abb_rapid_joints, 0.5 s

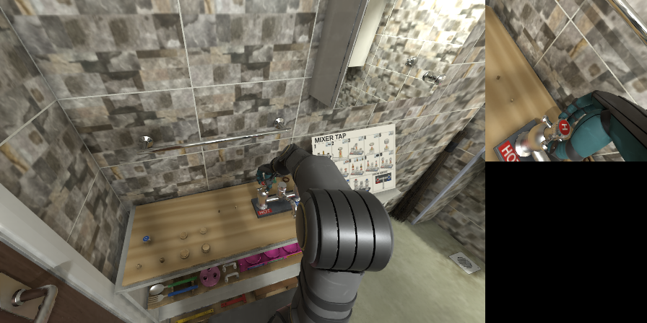R joints -6 5 -26 114 37 36 -58, 482 -77 154, -2 0 -100, 97 23 -2, 31, tips 13 18 104, 20 61 105, 5 61 105. Torso joints 424. Camera 22 136 668, 75 -21 -63, -27 -96 0
MoveAbsJ [-5.5,5.5,-25.7,113.7,37.1,35.9,-58.2], vmax, fine, tool0;
g_MoveTo 30.8;
Set_thumb [12.7,17.6,104.5];
Set_index [19.7,60.9,105.4];
Set_middle [4.9,61.1,105.4];
Set_torso [424.3];

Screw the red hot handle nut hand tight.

MoveAbsJ [5.7,19.9,-22.5,96.1,48.3,68.3,-101.7], vmax, fine, tool0;
g_MoveTo 31.3;
Set_thumb [13.2,18.3,104.5];
Set_index [20.0,60.5,105.0];
Set_middle [5.2,61.5,105.4];
